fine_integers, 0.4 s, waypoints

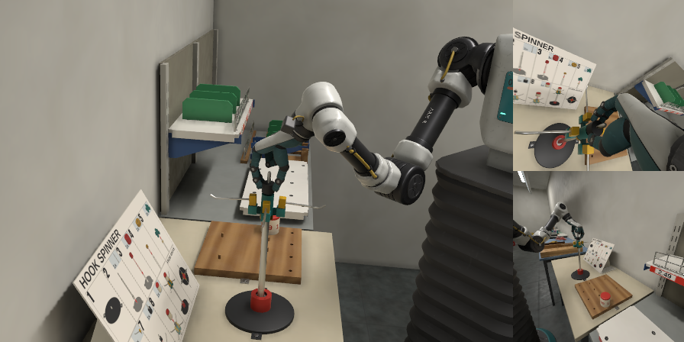R 497 -316 320, 0 1 -100, 31 -95 -1, 22, tips 17 27 124, 26 63 126, 6 66 126, -10 42 56, -22 42 51. Base. Camera 1223 509 764, -60 -72 -35, -78 62 6
49731,-31560,32026,-30955,-4971,7,2227,1672,2749,12423,2600,6310,12589,630,6642,12579,-1026,4210,5616,-2202,4191,5079,0,0,0

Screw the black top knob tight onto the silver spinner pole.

49568,-31630,32028,-26578,-16637,-28,3359,1545,2201,12420,2463,7175,12499,638,7080,12571,-1023,4079,6017,-2154,4027,5545,14,6,2
